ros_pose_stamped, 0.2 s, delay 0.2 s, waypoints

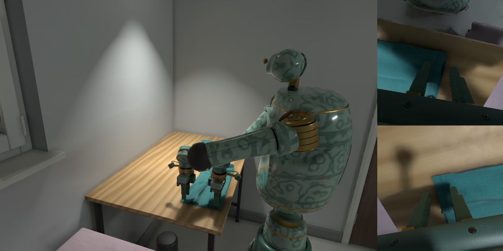R 472 48 45, -1 0 -100, -9 -100 0, 34. L 318 56 46, 1 0 -100, 10 100 0, 33. Base. Camera 207 1008 704, 25 -92 -30, -96 -26 2
right_pose: {position: {x: 0.4718, y: 0.0479, z: 0.0445}, orientation: {x: 0.999, y: -0.044, z: -0.003, w: 0.002}}
right_gripper: {position: 0.0336}
left_pose: {position: {x: 0.3176, y: 0.0557, z: 0.0455}, orientation: {x: 0.049, y: 0.999, z: 0.000, w: 0.004}}
left_gripper: {position: 0.0330}
base: {forward: 0.0000, left: 0.0000, turn_left: 0.000}

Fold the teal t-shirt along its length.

right_pose: {position: {x: 0.4718, y: 0.0470, z: 0.0380}, orientation: {x: 0.999, y: -0.045, z: -0.003, w: 0.002}}
right_gripper: {position: 0.0344}
left_pose: {position: {x: 0.3176, y: 0.0556, z: 0.0396}, orientation: {x: 0.049, y: 0.999, z: 0.000, w: 0.004}}
base: {forward: 0.0002, left: -0.0001, turn_left: 0.000}
